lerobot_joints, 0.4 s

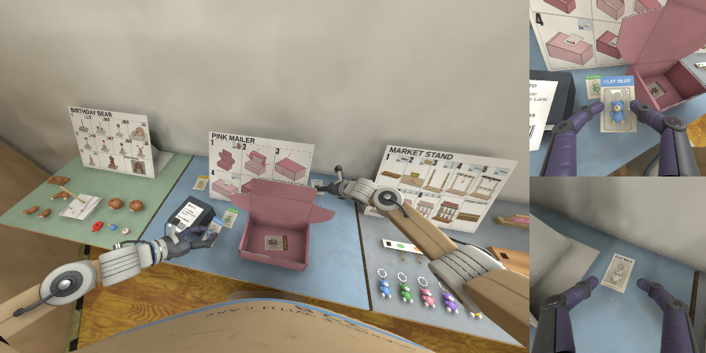R joints 28 24 -34 70 -24 -35 135, 566 -248 74, 66 18 -73, 26 -97 -1, 56, tips 0 -37 146, 0 36 147. L joints -15 51 -27 123 -18 -23 147, 319 193 127, 57 -55 -60, -49 -82 29, 36, tips 0 25 145, 0 -28 147. Torso joints 627. Base. Camera 92 3 692, 64 2 -77, 3 -100 0
{"right_j1.pos": 28.4, "right_j2.pos": 24.5, "right_j3.pos": -34.2, "right_j4.pos": 70.4, "right_j5.pos": -23.9, "right_j6.pos": -35.4, "right_j7.pos": 135.3, "right_grip.pos": 44, "right_thumb_x.pos": 0.0, "right_thumb_y.pos": -36.6, "right_thumb_z.pos": 145.8, "right_index_x.pos": 0.0, "right_index_y.pos": 36.0, "right_index_z.pos": 146.9, "left_j1.pos": -15.2, "left_j2.pos": 50.6, "left_j3.pos": -27.1, "left_j4.pos": 122.9, "left_j5.pos": -17.8, "left_j6.pos": -22.6, "left_j7.pos": 147.3, "left_grip.pos": 29, "left_thumb_x.pos": 0.0, "left_thumb_y.pos": 24.9, "left_thumb_z.pos": 145.4, "left_index_x.pos": 0.0, "left_index_y.pos": -27.9, "left_index_z.pos": 146.9, "t1.pos": 626.5, "forward.pos": 0.0, "left.pos": 0.0, "turn_left.pos": 0.0}

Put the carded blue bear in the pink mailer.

{"right_j1.pos": 28.4, "right_j2.pos": 24.5, "right_j3.pos": -34.2, "right_j4.pos": 70.3, "right_j5.pos": -23.8, "right_j6.pos": -35.3, "right_j7.pos": 135.3, "right_grip.pos": 45, "right_thumb_x.pos": 0.0, "right_thumb_y.pos": -36.8, "right_thumb_z.pos": 145.8, "right_index_x.pos": 0.0, "right_index_y.pos": 36.2, "right_index_z.pos": 146.9, "left_j1.pos": -4.1, "left_j2.pos": 26.2, "left_j3.pos": -40.7, "left_j4.pos": 125.2, "left_j5.pos": -10.0, "left_j6.pos": -59.5, "left_j7.pos": 134.3, "left_grip.pos": 17, "left_thumb_x.pos": 0.0, "left_thumb_y.pos": 8.3, "left_thumb_z.pos": 139.7, "left_index_x.pos": 0.0, "left_index_y.pos": -0.8, "left_index_z.pos": 136.8, "t1.pos": 627.0, "forward.pos": 0.0, "left.pos": 0.0, "turn_left.pos": 0.0}
